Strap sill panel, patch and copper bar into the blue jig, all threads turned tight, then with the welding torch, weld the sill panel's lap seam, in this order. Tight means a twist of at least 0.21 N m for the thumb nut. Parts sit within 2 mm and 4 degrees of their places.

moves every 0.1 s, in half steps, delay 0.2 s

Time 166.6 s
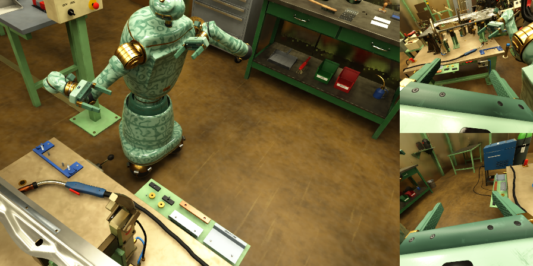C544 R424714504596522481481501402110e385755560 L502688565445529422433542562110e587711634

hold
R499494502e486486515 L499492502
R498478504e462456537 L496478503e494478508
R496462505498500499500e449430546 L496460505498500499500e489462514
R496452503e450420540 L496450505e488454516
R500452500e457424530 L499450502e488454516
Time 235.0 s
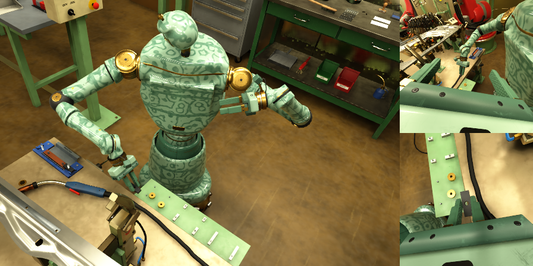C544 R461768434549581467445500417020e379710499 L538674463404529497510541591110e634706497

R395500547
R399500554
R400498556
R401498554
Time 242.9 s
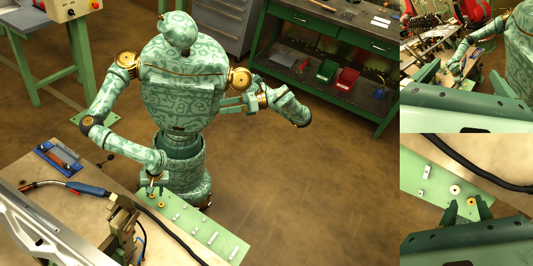C544 R493775430500600500401500487041e425712463 L538674463404529497510541591110e634706496

R506536496
hold
hold
R499498502500500500500
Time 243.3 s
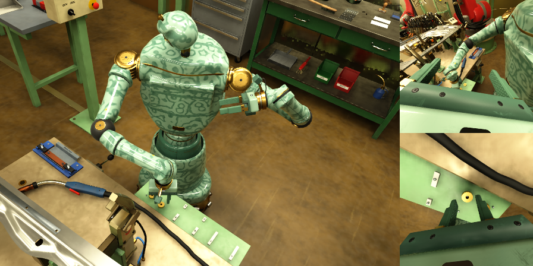C544 R495781429500600500401500488041e430715462 L538674463404529497510541591110e634706496

hold
R499502502
R497516505
R496530509
R497534507
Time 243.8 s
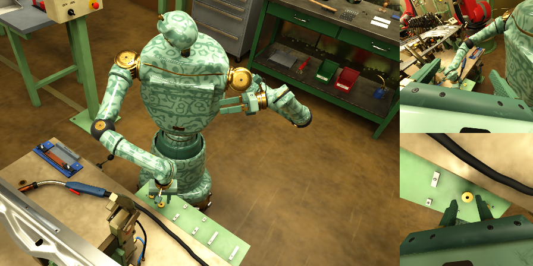C544 R495784430500600500401500488041e430715463 L538674463404529497510541591110e634706496

R498530504
R499518502
hold
hold
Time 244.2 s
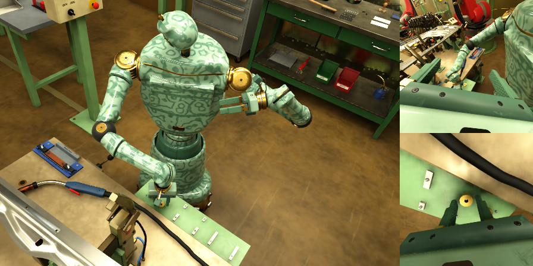C544 R494789430500600500401500489041e431719464 L538674463404529497510541591110e634706496

hold
R500498500500500500460
hold
hold
hold
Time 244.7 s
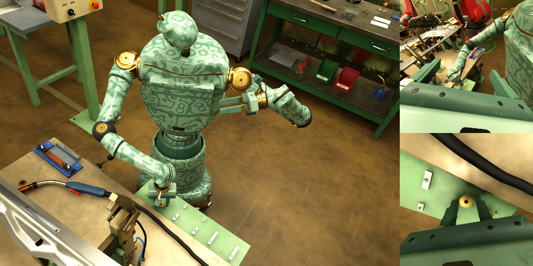C544 R494789430500600500401500489027e431719464 L538674463404529497510541591110e634706496

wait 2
R500468500
R499436502
R486414502
R469410501
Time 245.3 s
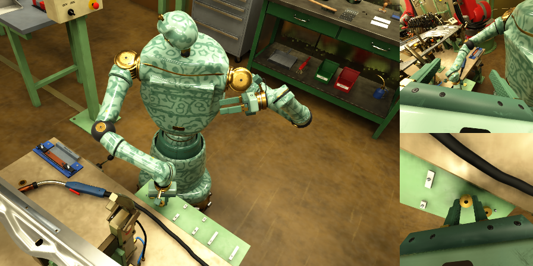C544 R494782430500600500401500488027e429715463 L538674463404529497510541591110e634706496

R437434501
R410466503
R393488506
R390496512502496501500
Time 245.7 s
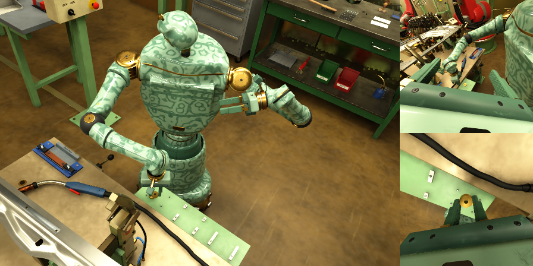C544 R482769430500600500401500488027e416707464 L538674463404529497510541591110e634707496

R391498519502488501500
R393498524500482500500
R394498531500478500500
R396498537502474501500
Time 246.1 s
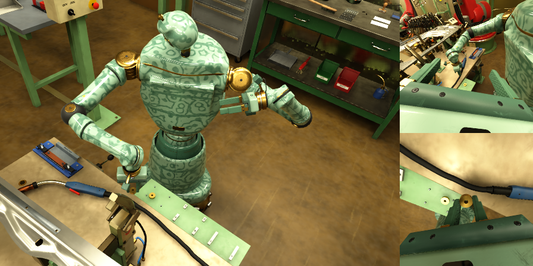C544 R459769433500600500402500481027e397704473 L538674463404529497510541591110e634707496

R400498543502470501500
R401498545502468501500
R400500547502466501500
R402500546502466501500
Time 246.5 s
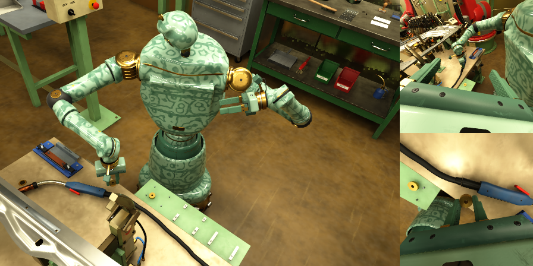C544 R437769441500600500408500460027e381699489 L538674463404529497510541591110e634707496

R402498546502466501500
R400498547502466501500
R400498547502468501500
R402500546502468501500
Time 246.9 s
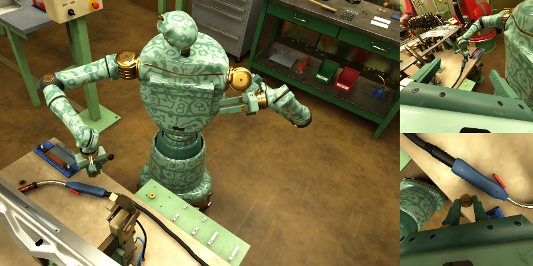C544 R415769451500600500422500438027e371694507 L538674463404529497510541591110e634707496

R402500546502466501500
R405502545500466500500
R427514536500476500500
R451524523501484503500
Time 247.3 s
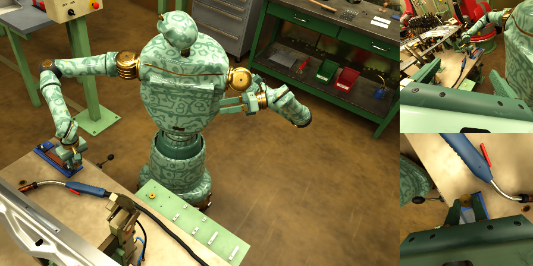C544 R393769461501600500441500420027e367690524 L538674463404529497510541591110e634707496

R475520510
R492506503500498500500
hold
hold
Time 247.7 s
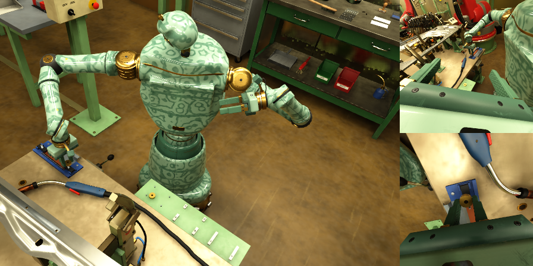C544 R388773463500600500445500417027e366689527 L538674463404529497510541591110e634706496

hold
hold
R503498499
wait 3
R496502503
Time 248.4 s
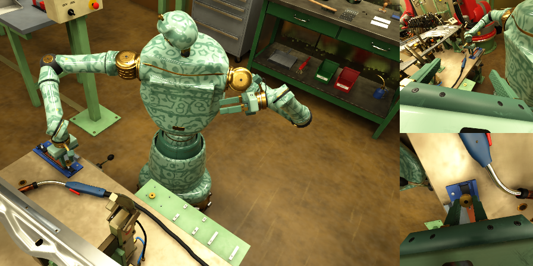C544 R388773463500600500445500417027e366689527 L538674463404529497510541591110e634706496

R494502504
hold
hold
R499500502
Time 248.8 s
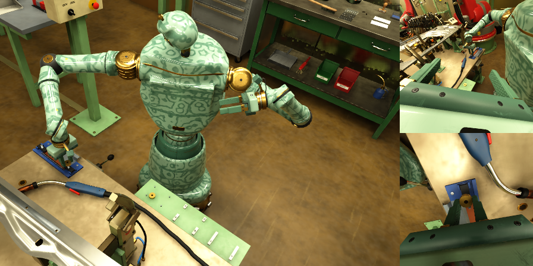C544 R387773463500600500445500417027e366689528 L538674463404529497510541591110e634706496

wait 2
R501502503
R501506503
R499510502
R500510500
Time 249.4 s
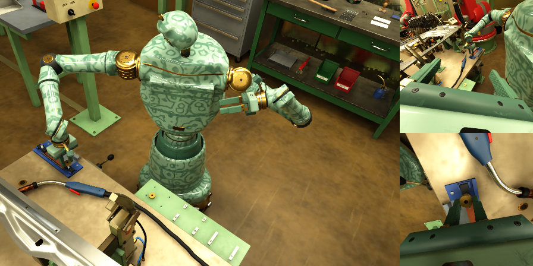C544 R387774464500600500445500417027e366690528 L538674463404529497510541591110e634706496

R500510500
R502510501
R502508501
R502508501
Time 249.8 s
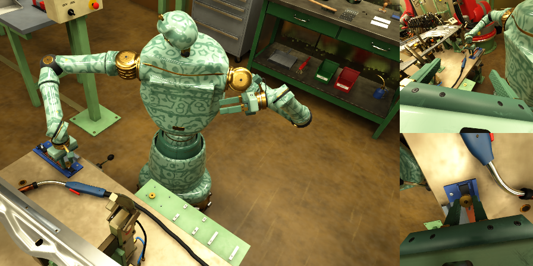C544 R387777463500600500445500417027e366690527 L538674463404529497510541591110e634706496

hold
hold
hold
R502500501498542499500
